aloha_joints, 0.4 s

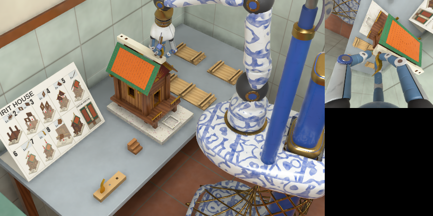R joints -16 0 -21 113 -8 61 13, 428 -65 389, 9 -13 -99, 96 -25 12, 16, tips 0 -28 146, 9 4 147, -10 4 149. Torso joints 573. Base. Camera -82 1146 1408, 27 -65 -71, -92 -39 0
[-0.276, -0.008, -0.369, 1.977, -0.141, 1.071, 0.226, 0.12, 0.000, -0.028, 0.146, 0.009, 0.004, 0.147, -0.010, 0.004, 0.149, 0.573, 0.000, 0.000, 0.000]

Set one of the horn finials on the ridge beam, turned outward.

[-0.275, -0.001, -0.368, 1.995, -0.140, 1.047, 0.229, 0.01, 0.000, -0.028, 0.147, -0.005, 0.003, 0.140, 0.004, 0.001, 0.142, 0.573, 0.000, 0.000, 0.000]
